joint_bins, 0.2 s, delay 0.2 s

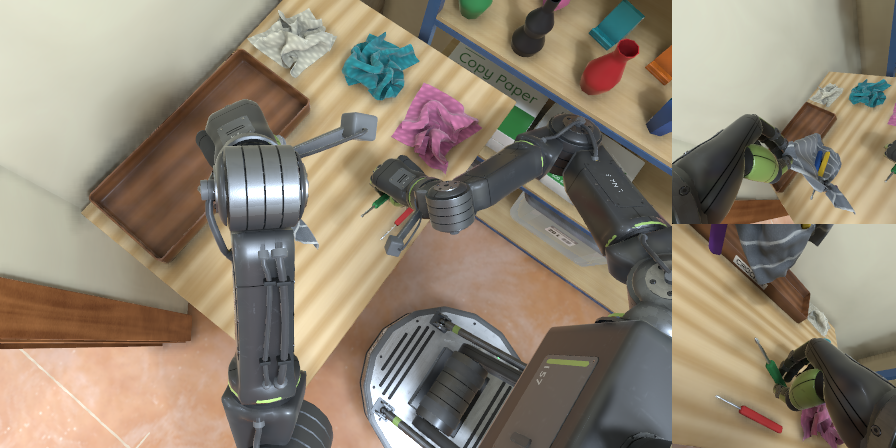R joints 52 44 -56 126 -149 105 -114, 453 -198 76, -1 -13 -99, 99 -16 1, 9, tips 15 36 124, 21 59 125, 4 60 125, -13 54 122, -27 57 109. L joints 104 3 -54 57 66 -94 25, 578 -34 396, 0 -4 -100, -90 44 -1, 0, tips 16 -44 122, 21 -57 125, 4 -54 124, -12 -52 122, -27 -54 109. Torso joints 381. Base. Camera 375 97 933, 14 -21 -97, -81 -59 1

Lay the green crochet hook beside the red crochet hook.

140 125 101 125 122 135 130 0 128 128 128 128 128 128 128 128 128 128 128 128 128 128 128 127 128 128 129 128 128 128 0 128 128 128 128 128 128 128 128 128 128 128 128 128 128 128 129 128 128 128
